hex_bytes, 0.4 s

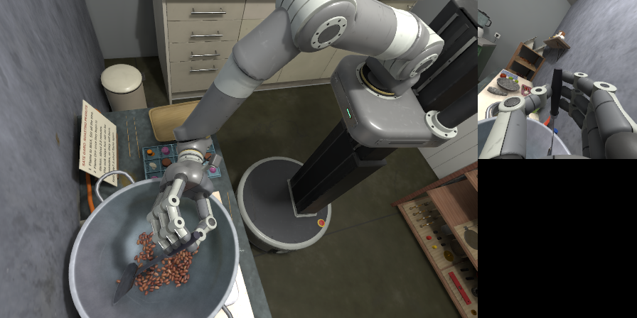R -14 517 110, 1 -21 -98, -85 -52 10, 10, tips 0 -19 176, 30 15 178, 0 14 177, -30 13 177. Base. Camera 950, 16 86 49, 98 -18 0

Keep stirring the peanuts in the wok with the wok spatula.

7FC7C47F88067F8841FFF800800800800800800800800800800800800800800800
